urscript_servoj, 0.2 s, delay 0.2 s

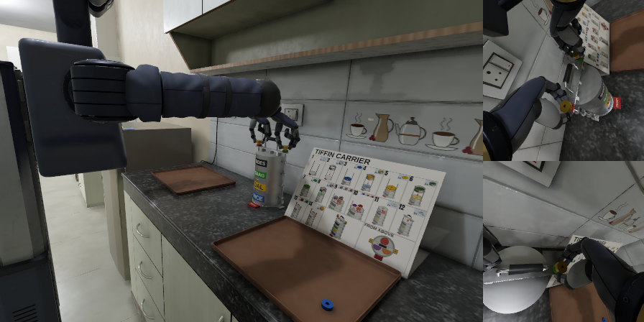R joints 90 15 -85 65 51 -90 82, 703 -108 267, 0 1 -100, 83 -55 0, 19, tips 14 30 124, 23 65 125, 5 64 125, -10 42 57, -22 41 51. L joints 86 16 -74 52 91 -64 -22, 706 48 267, 0 0 -100, -59 81 0, 20, tips 15 -29 124, 23 -65 125, 6 -64 125, -10 -41 57, -22 -41 51. Torso joints 795. Base. Camera -25 -743 426, 61 76 -23, 78 -62 4
servoj([1.5726, 0.2556, -1.4808, 1.1356, 0.8950, -1.5673, 1.4367]) # right
rq_move(204) # right
set_thumb([0.014, 0.030, 0.124]) # right
set_index([0.023, 0.065, 0.125]) # right
set_middle([0.005, 0.064, 0.125]) # right
set_ring([-0.010, 0.042, 0.057]) # right
set_little([-0.022, 0.041, 0.051]) # right
servoj([1.5003, 0.2782, -1.2944, 0.8993, 1.5869, -1.1233, -0.3816]) # left
rq_move(202) # left
set_thumb([0.015, -0.029, 0.124]) # left
set_index([0.023, -0.065, 0.125]) # left
set_middle([0.006, -0.064, 0.125]) # left
set_ring([-0.010, -0.041, 0.057]) # left
set_little([-0.022, -0.041, 0.051]) # left
set_torso([0.795])
set_base([0.000, 0.000, 0.0000])

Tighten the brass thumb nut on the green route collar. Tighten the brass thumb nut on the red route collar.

servoj([1.5760, 0.1862, -1.4809, 1.0381, 0.8799, -1.6546, 1.5376]) # right
rq_move(243) # right
set_thumb([0.018, 0.046, 0.119]) # right
set_index([0.022, 0.057, 0.123]) # right
set_middle([0.006, 0.057, 0.122]) # right
set_ring([-0.010, 0.043, 0.056]) # right
set_little([-0.021, 0.041, 0.051]) # right
servoj([1.5008, 0.2772, -1.2925, 0.8959, 1.5890, -1.1255, -0.3884]) # left
rq_move(242) # left
set_thumb([0.015, -0.040, 0.121]) # left
set_index([0.022, -0.058, 0.123]) # left
set_middle([0.006, -0.059, 0.123]) # left
set_ring([-0.010, -0.042, 0.056]) # left
set_little([-0.021, -0.041, 0.051]) # left
set_base([0.000, 0.000, 0.0004])
